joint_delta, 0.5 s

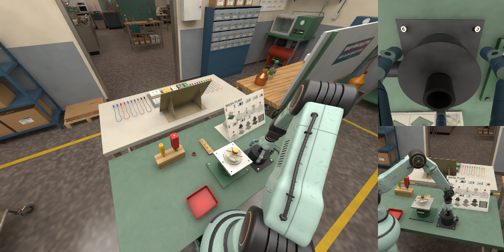R joints 49 47 98 6 31 -125, 328 -401 67, -1 0 -100, 33 95 0, 132, tips 0 -74 147, 64 37 147, -64 37 147. Torso joints 316. Base. Camera 45 185 790, 66 -22 -72, -31 -95 0

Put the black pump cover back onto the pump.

R500500500500500500479t500506500i484491500m514492500
